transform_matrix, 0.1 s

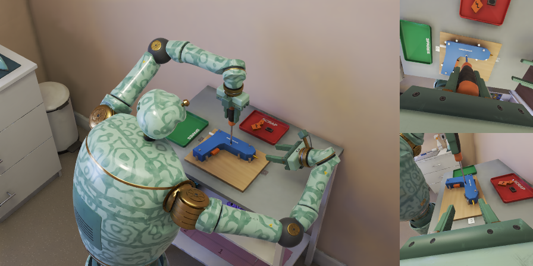R 565 -165 123, -24 88 -41, 96 27 -1, 56. L 513 11 198, 0 0 -100, 22 -97 0, 31. Base. Camera -444 -1041 1514, 43 56 -70, 79 -61 0
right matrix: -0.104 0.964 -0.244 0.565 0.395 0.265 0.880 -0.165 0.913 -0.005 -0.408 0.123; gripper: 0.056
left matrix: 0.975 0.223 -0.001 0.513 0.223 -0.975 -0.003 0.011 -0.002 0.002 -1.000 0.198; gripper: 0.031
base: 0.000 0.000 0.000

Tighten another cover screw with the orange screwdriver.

right matrix: -0.103 0.964 -0.244 0.566 0.395 0.265 0.880 -0.164 0.913 -0.006 -0.408 0.123
left matrix: 0.965 -0.261 -0.003 0.513 -0.261 -0.965 -0.002 0.013 -0.002 0.002 -1.000 0.194; gripper: 0.000
